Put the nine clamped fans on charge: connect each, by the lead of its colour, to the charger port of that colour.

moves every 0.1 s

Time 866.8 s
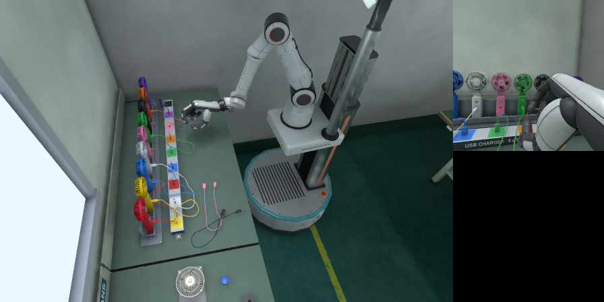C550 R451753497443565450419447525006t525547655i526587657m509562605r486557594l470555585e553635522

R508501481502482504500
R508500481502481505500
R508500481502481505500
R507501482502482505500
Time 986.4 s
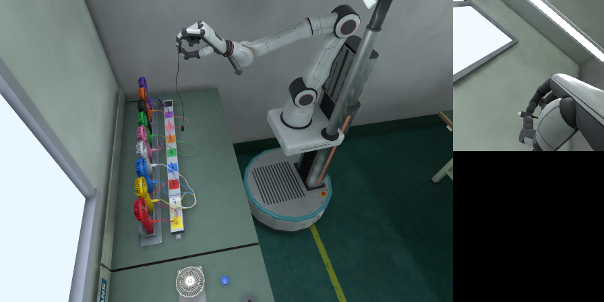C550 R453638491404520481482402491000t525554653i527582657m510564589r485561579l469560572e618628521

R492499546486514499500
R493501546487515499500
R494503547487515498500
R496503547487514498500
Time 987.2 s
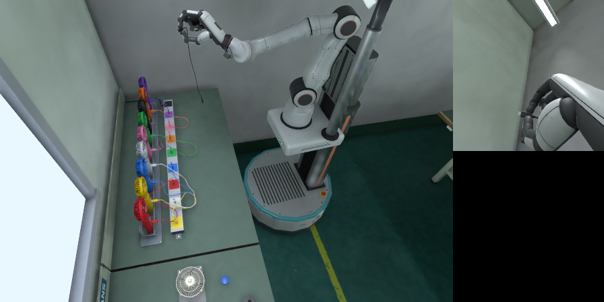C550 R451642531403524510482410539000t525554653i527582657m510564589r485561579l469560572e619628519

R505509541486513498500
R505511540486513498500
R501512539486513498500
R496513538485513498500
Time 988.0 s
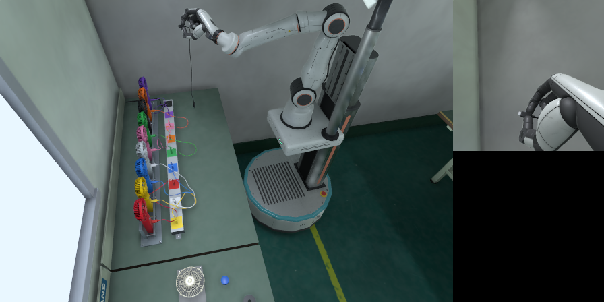C550 R447656563413541527496438579000t525554653i527582657m510564589r485561579l469560572e607626518

R481536512484509494500
R481541499483506493500
R480543488483505494500
R480542483483504494500
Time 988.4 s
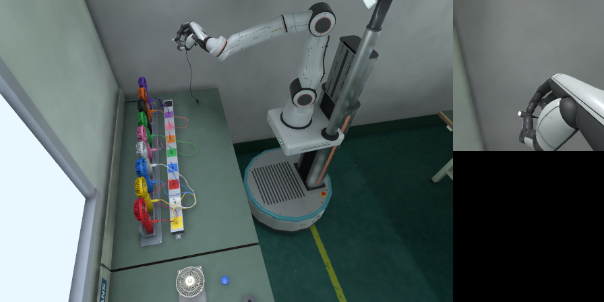C550 R440673563419553524499457590000t525554653i527582657m510564589r485561579l469560572e594625519

R481541480483503494500t503513494i502486492
R481539478483503494500
R481539477483503493500
R481540476484502493500
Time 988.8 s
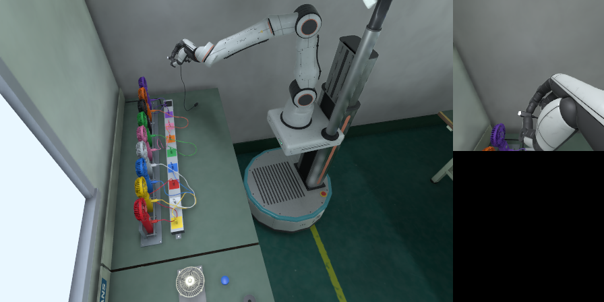C550 R430694551426566511501485599000t526554653i527582657m510564589r485561579l469560572e580626518

R482540477487502494500
R482540476489501494500
R481541476491500493500
R482541478494499494500
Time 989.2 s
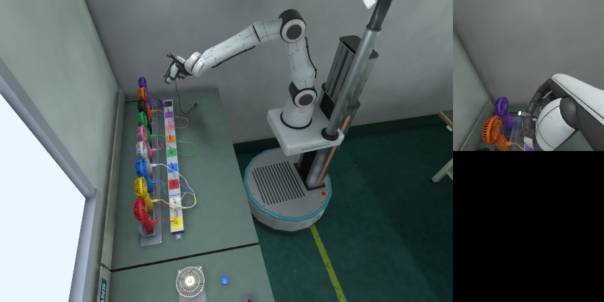C550 R423710541432574502503499600000t526554653i527582657m510564589r485561579l469560572e565630516

R482542478496498494500
R482542479498497494500
R482543480500497494500
R483544480500497495500
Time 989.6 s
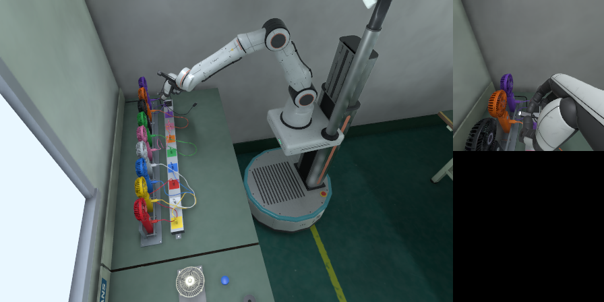C550 R414733530441581498500502600000t526554653i527582657m510564589r485561579l469560572e550637512

R484545482500497495500
R485546484501497495500
R487547486501497496500
R489547488501498496500
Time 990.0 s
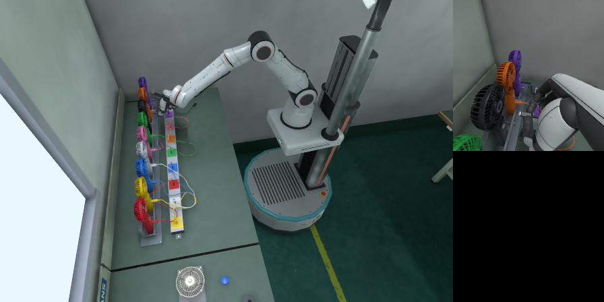C550 R408754523448585497496501600000t526554653i527582657m510564589r485561579l469560572e536647508

R491543492500499496500
R493536494500499497500
R496528496500499498500
R497520497500499499500
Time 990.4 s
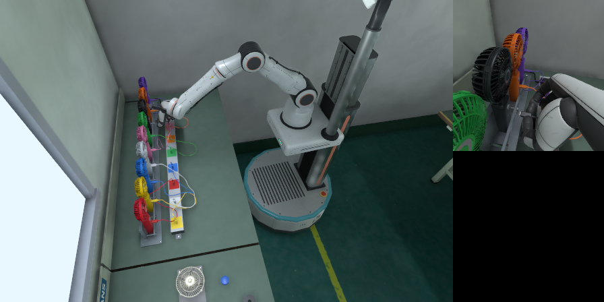C550 R405770520452588497495501600000t526554653i527582657m510564589r485561579l469560572e527657506

R499509499
R501502500t500509496i501490495
R502500501500500500500t500510496i501489494
R501500501t501512495i502487493
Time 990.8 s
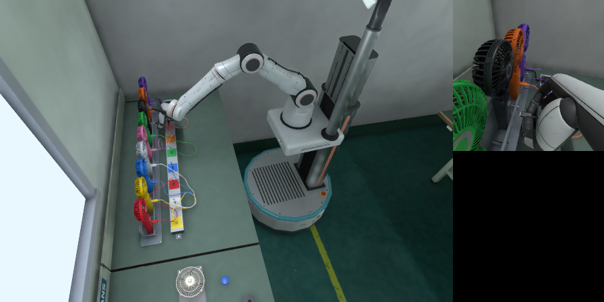C550 R405771520453588497495501600000t525554653i526582657m510564589r485561579l469560572e526659505

Rt501513494i502486493
R500500500t502516492i503484491
R498499500501499500500t502517492i503482490
R495498499501499499500
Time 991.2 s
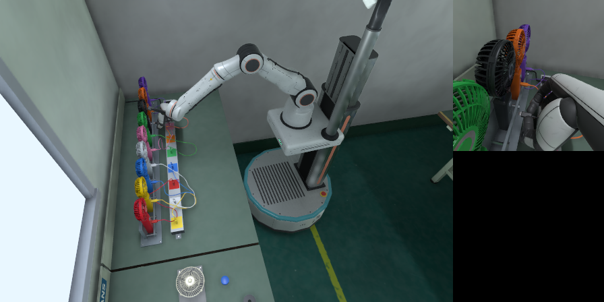C550 R404771520453588497494500600000t525555653i525582657m510564589r485561579l469560572e526659505

R493497498501499498500t502516493i503484491
R492496498502499498500t502511495i503488493m500500499r500500499l500500499
R493497499t501507497i502491496m500501499r500501499
R495498499r500500499
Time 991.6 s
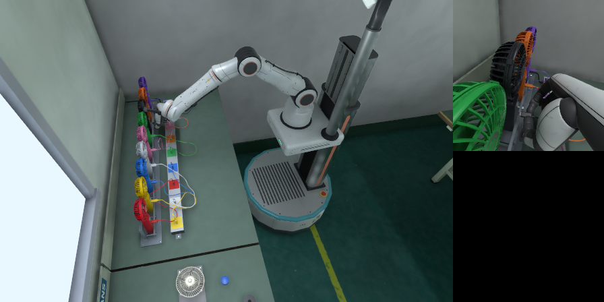C550 R401771519456590499493498600000t525554654i526583657m510565588r486562578l468560571e523662505

Rl501500500
Rm500499501l501500501
hold
hold
R502499502500499506500
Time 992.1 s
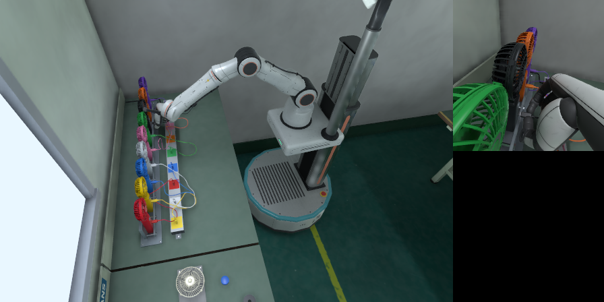C550 R400770519454589499493498600000t525554654i526583657m510564589r486561578l468560572e523663505

R504499502499498511500
R502499501499498508500t501509497i501490495r500500501
R498499499t501511496i502488494
Rt501510496i502489494
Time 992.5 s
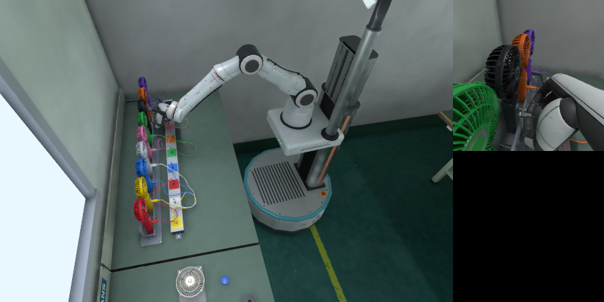C550 R400770519447584497491498600000t525554654i525582657m510564589r486561579l468560572e525660505

Rt501508496i502491495r500500499
hold
hold
R500499500
R500500500
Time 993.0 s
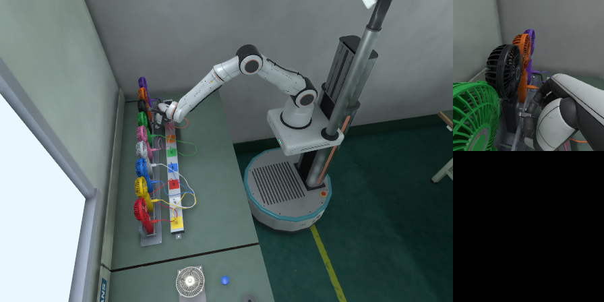C550 R400770519447584497491498600000t524554654i526582657m510564589r486561579l468560572e525660505

R499500500
R499499500
Rt502510496i502489495
R499499500t502512495i502487494
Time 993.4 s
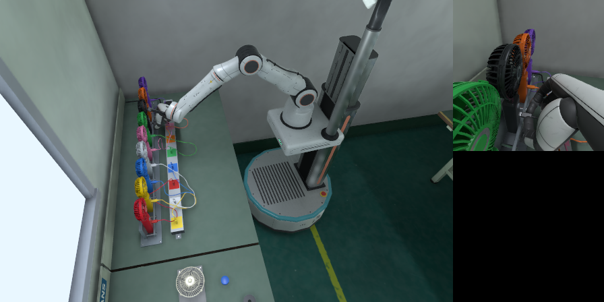C550 R399770519447585497491498600000t524554654i526582657m510564589r486561579l468560572e525661505

Rt502514494i502486493
Rt503516492i503484491
R499498500t503518491i504482490
R499499500t503519490i504480489
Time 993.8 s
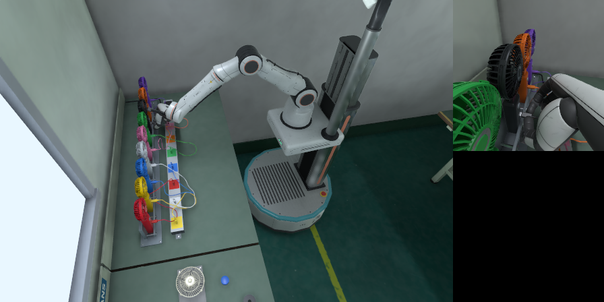C550 R399770519447585497491498600000t524555653i527582657m510564589r486561579l468560572e524661505

R499499500
hold
hold
R498499499t504521489i502478487
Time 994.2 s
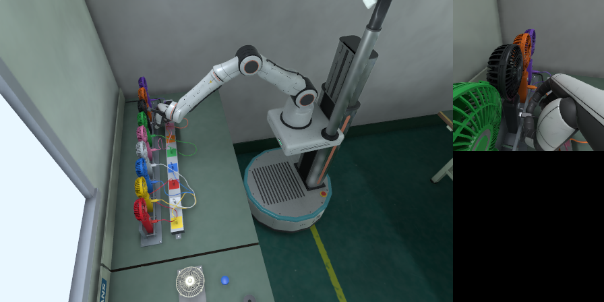C550 R399770519447584497491498600000t523555654i528582657m510564589r486561579l468560572e524661505

Rt505522488i503477486
R497499499
R496499498t505523487
R496499498
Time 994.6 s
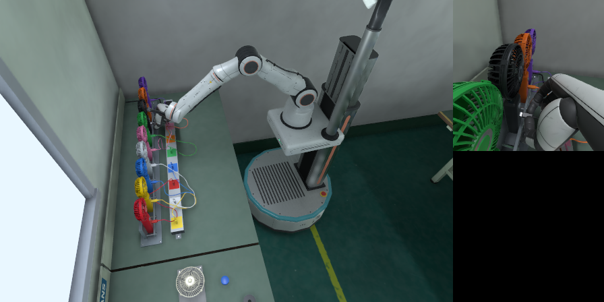C550 R399770518447585497491498600000t522555653i526582656m510564589r486561579l468560572e524661505

R495499498
R495499498
R494499498
hold
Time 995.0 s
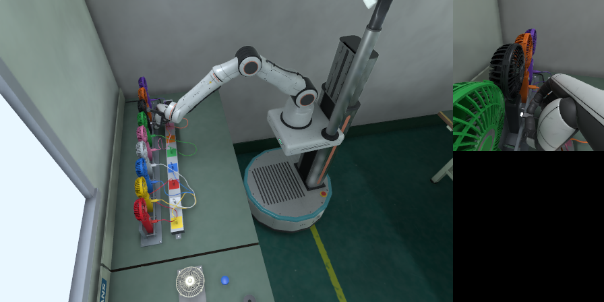C550 R398770518447584497491498600000t520556653i526582656m510564589r486561579l468560572e524662505

hold
hold
hold
R499497499
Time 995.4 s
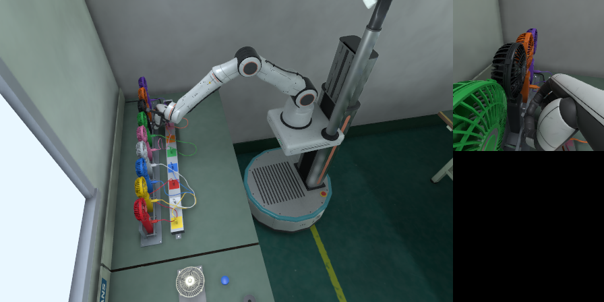C550 R398771518447585497491498600000t522555655i526580655m510564589r486561579l468560572e523662505

R501497500t505519490i503483492
R504497500t504514492i502487494
R508496501t504513493i502489495
R513491502t504512494i502491496
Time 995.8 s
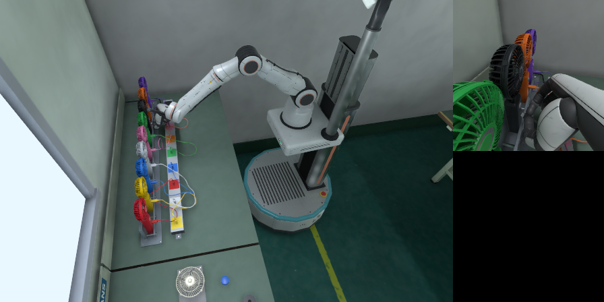C550 R399770518446584497491498600000t522555655i526579656m510564589r486561579l468560572e525661505

R517484504t503508496i501494498
R517477506500500501500t502506497i501496499
R515472509500501501500t502507496
R516464513500502502500i501495498
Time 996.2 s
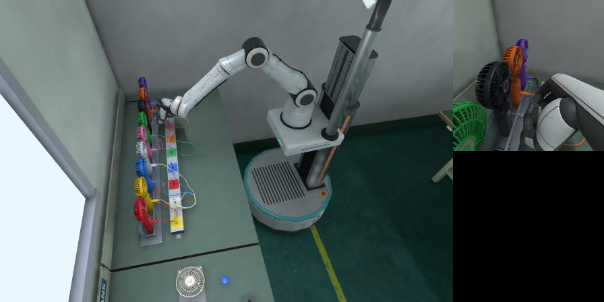C550 R406761521445584497491498600000t524554656i527579656m510564589r486561579l468560572e532652507

R518457515500502503500t502508496
R518454516503499505500t501507496i500496498
R517455516507497506500t501508496i500495498
R515461514511494506500
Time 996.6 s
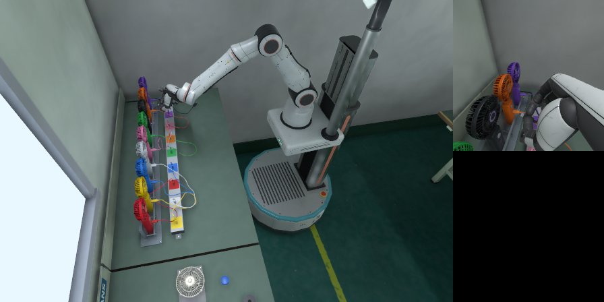C550 R413741528439579500490493599000t524554656i526579656m510564589r486561579l468560572e545640510

R512468511514492506500
R509473509515491506500
R508475508514490507500
R509476508514489507500
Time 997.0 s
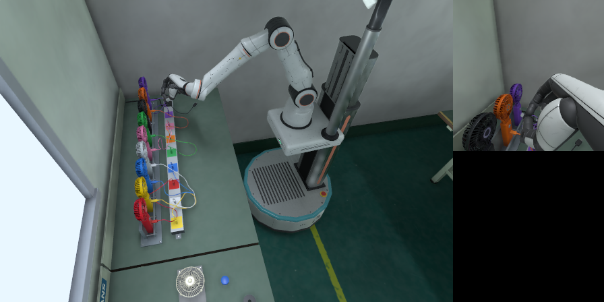C550 R416730532433574506480474594000t524554656i526579656m510564589r486561579l468560572e555635512

R509476508514489507500
R509476509512489508500
R509476509511488508500
R510475509511488507500
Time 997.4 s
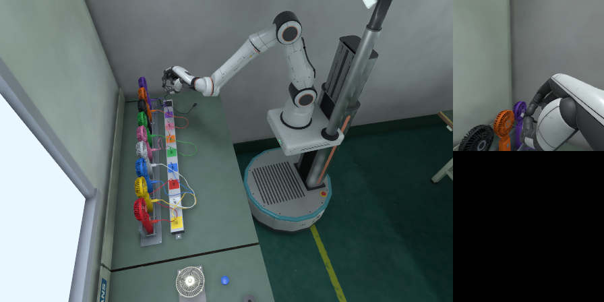C550 R420719536424564507468453582000t524554656i526579656m510564589r486561579l468560572e563631516

R511473509511488507500
R511473509511487508500
R511473509510487508500
R512473509509487507500
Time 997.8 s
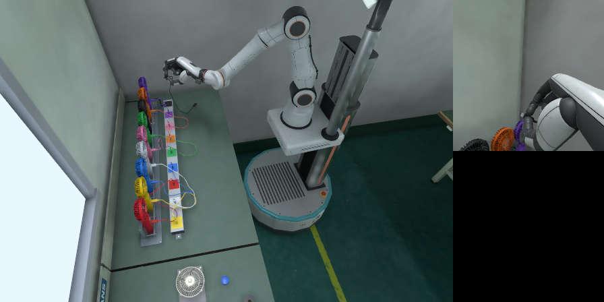C550 R424705540416554501459435564000t524554656i526579656m510564589r486561579l468560572e571628519

R514474509509487506500
R517476507509487504500
R519478505509487503500
R523486500509486502500
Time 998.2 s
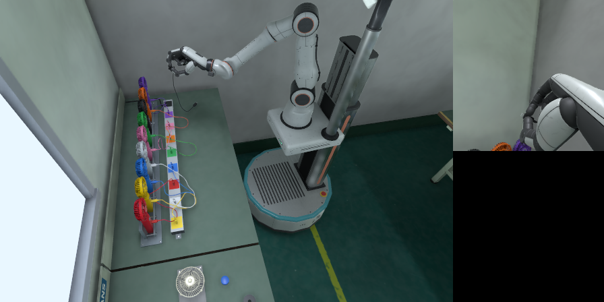C550 R430696542413549493454425548000t524554656i526579656m510564589r486561579l468560572e581626521

R525496496509485499500
R524505492508485496500
R521513490508485494500
R518517489508485493500
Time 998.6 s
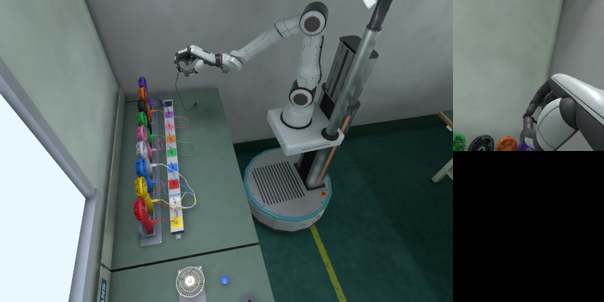C550 R441697539419554479442422523000t524554656i526579656m510564589r486561579l468560572e588625521

R515518489507485492500
R513519489507485491500
R512519490507485490500
R510519491507485490500
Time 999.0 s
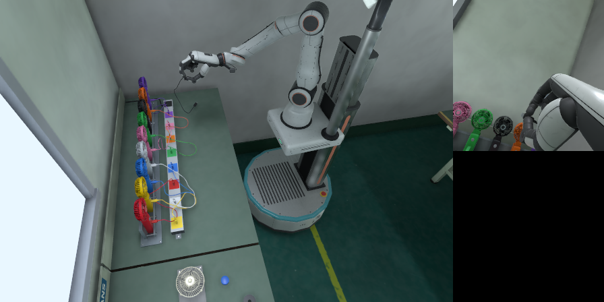C550 R448706533432567469430429501000t524554656i526579656m510564589r486561579l468560572e588625522

R509518491507486490500
R508519491508486489500
R508518492509486489500
R507517493509486490500
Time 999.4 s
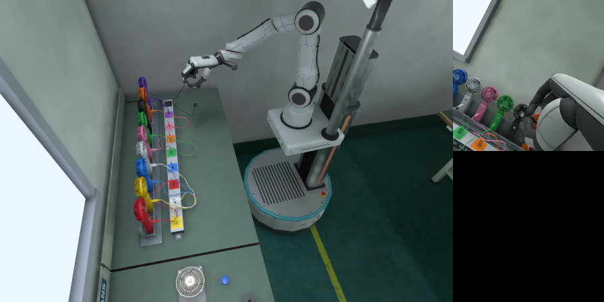C550 R453715529450580466422442477000t524554656i526579656m510564589r486561579l468560572e584626524

R507516493508487490500
R506516493509487490500
R505516493510487491500
R505516493510488491500
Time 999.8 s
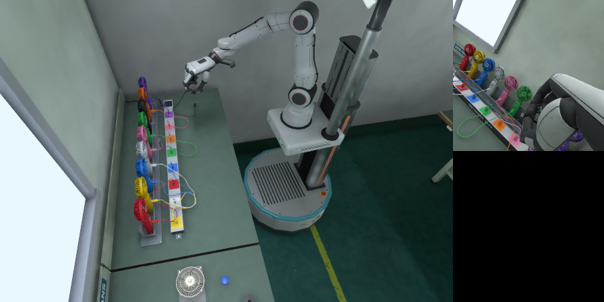C550 R456723527469590470422458454000t524554656i526579656m510564589r486561579l468560572e579627527

R505516493510488491500
R505515493511488491500
R505515493512488491500
R505515493512489491500
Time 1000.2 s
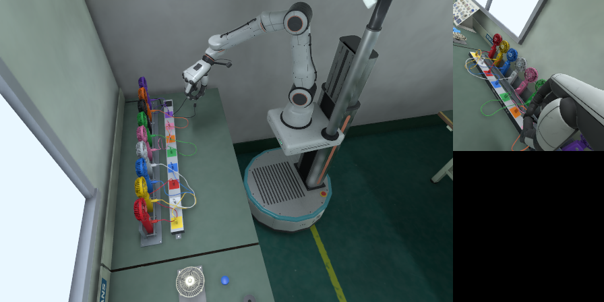C550 R459730524485597479427475437000t524554656i526579656m510564589r486561579l468560572e573628528

R504515493512489492500
R504515493512489492500
R505517493512489492500
R505520493512489492500
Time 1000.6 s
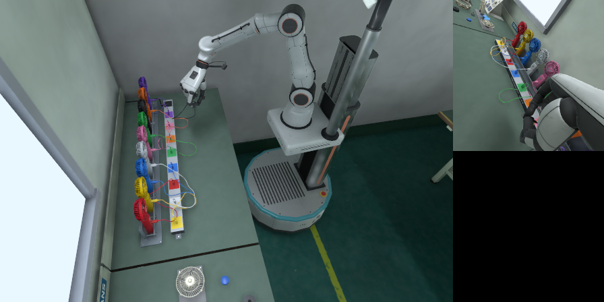C550 R462737522500600497437497422000t524554656i526579656m510564589r486561579l468560572e567630527

R505524492511490491500t500506497i501496498
R507531490510491490500
R508539489508491490500t501507496i501495497
R508546489503494490500i501495498
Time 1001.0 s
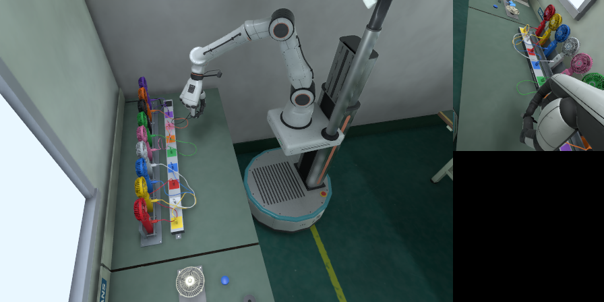C550 R466753519516598515453521414000t524554656i526579656m510564589r486561579l468560572e556634525

R507548491500497490500t500506497i500496498m500500501r500500501
R507548492498498491500i501496498
R506545493498499492500t500507496i501495497
R504537496499500494500t501508496i501494497r499500500
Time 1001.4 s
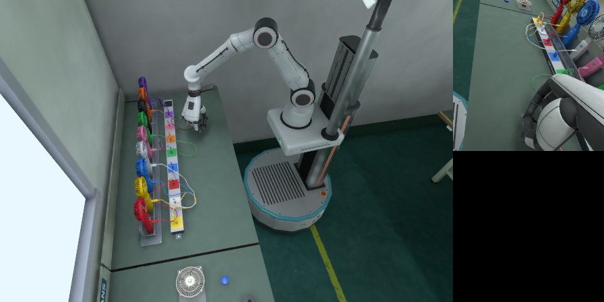C550 R469774515530594515460527412000t524554656i526579656m510564589r486561580l468560572e541644526

R503527497499500496500
R502518498
R501512500m500500499
R500507500
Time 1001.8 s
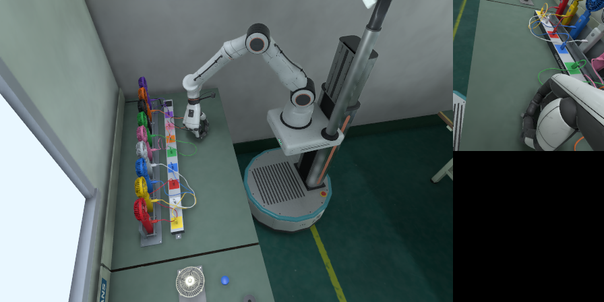C550 R470783514534593515461528412000t524554656i526579656m510564589r485561580l468560572e535649527

R500505500t500505497i500496498
Rt500502499i500499499m500500501
Rt500499500i500501500m500500501
Rt500498500i500502500
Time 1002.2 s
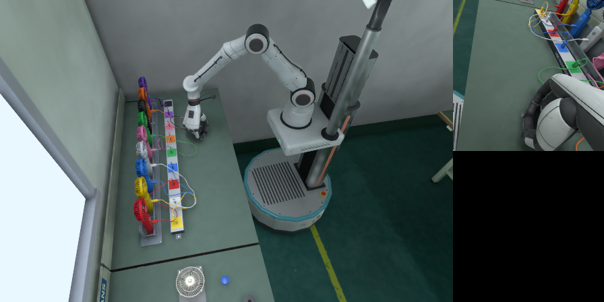C550 R470785514533593514461528412000t523554656i526579656m510564589r485561580l468560572e534649527

Rt500497500i500502500
Rt500497500i499503500
Rt500494500i499507501m500499502r500499502l500499502
Rt500491499i498512501m500499508r500500505l500500504
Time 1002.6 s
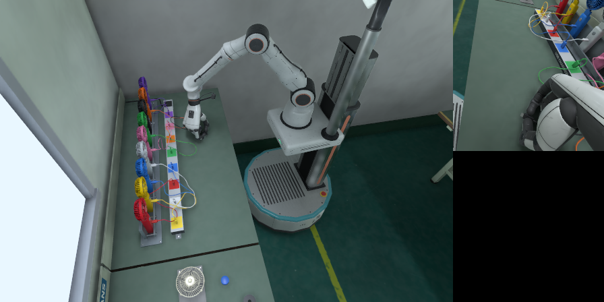C550 R470785514533593514461528412002t523550656i526582655m510563590r485561580l468559573e534649527

Rt501493499i498513501m499499508r500499506l501498505
Ri498511501m499500509r501495506l502497508
Ri499508501m499500508r501496506l501498505
Rm500500503r500499506l500500504
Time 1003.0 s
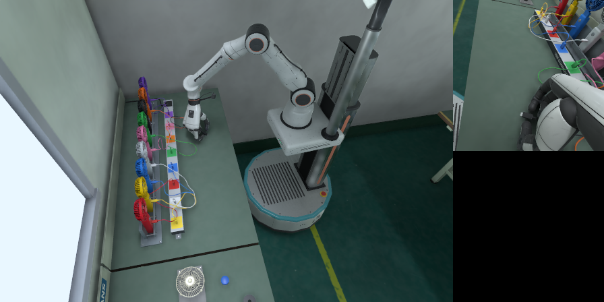C550 R469784514533593514461527412014t524543655i524593656m509562601r486556588l469556581e534649527

Rm500500503r500501505l500500502
R502497500i499503502m500500503r500500503l501500502
R502493500i499502502m500500503r500500502
R501486500i500499501l501499501
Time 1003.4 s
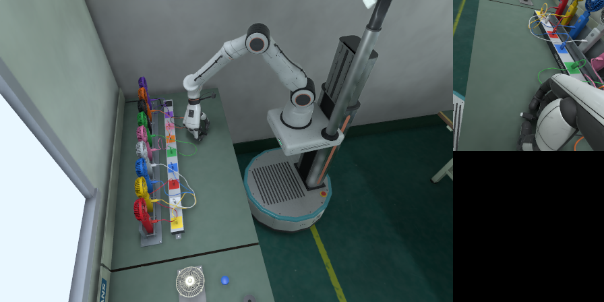C550 R470783514533593514461527412016t524543655i524597657m509562605r486557593l470557583e535648527

R500480500499500500500i501494500l500499501
R497476503493500503500i501494499
R494477505488500505500
R495485504491500504500l501500501
